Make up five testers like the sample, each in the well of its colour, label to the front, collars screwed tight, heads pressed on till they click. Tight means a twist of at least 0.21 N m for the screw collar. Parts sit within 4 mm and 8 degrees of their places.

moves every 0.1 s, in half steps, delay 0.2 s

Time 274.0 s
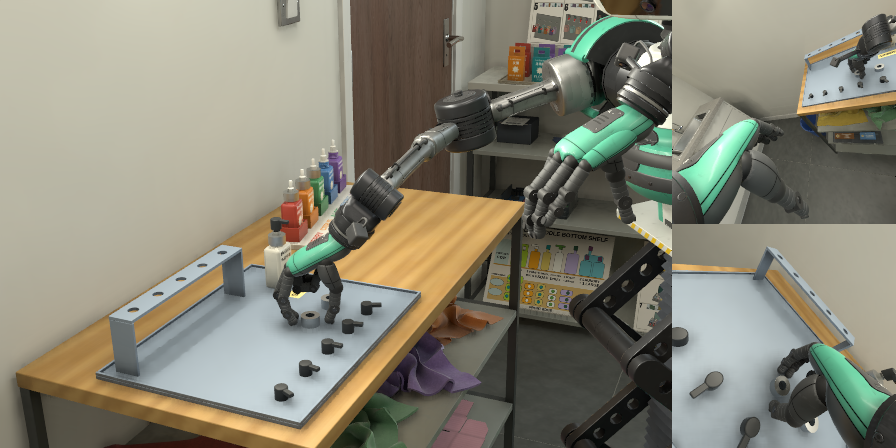C520 R485652566500600500401500512039t515519624i524573626m507574625r490540566l478539560e552594638 L568590496500600501598499518096t515512623i521394624m504394625r487393622l472396602e651597476

Rt500503500i500494500m500495500
Rt500503500i500494500m500495500
Rt500504500i500494500m500495500
Rt500499500i500496500m500495500
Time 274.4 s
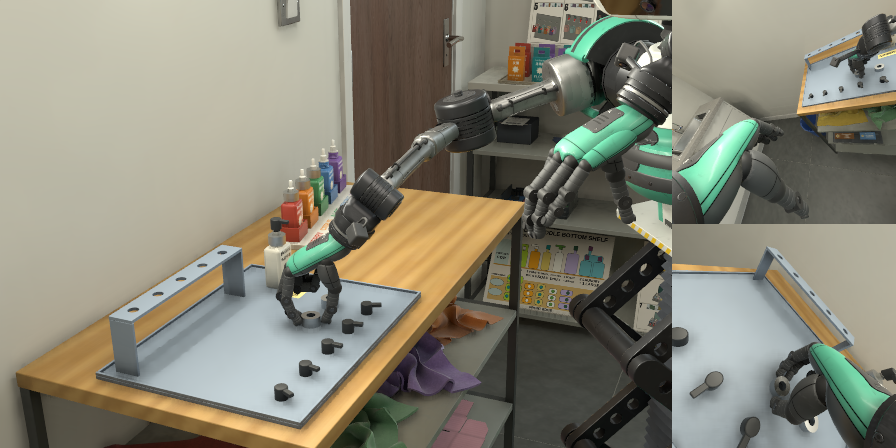C520 R485652566500600500401500512028t515524624i524566626m506568625r490540566l478539560e552594638 L568590496500600501598499518096t515512623i521394624m504394625r487393622l472396602e651597476

Rt500501500m500499500
Rt501507499i499497499m500498499r500500499l501500499
Rt501513497i499496498m500497498r500500497l501500497
Rt502515497i499494498m499495498
